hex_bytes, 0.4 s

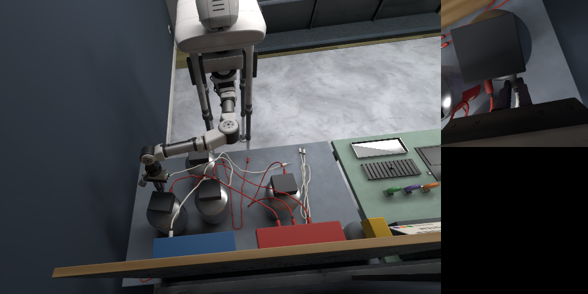R -383 945 376, -4 95 -30, -99 -1 12, 15. Base. Camera 1910, -8 84 54, 100 9 0

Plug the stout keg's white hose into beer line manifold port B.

80C7F880480D8117EABB0800800800
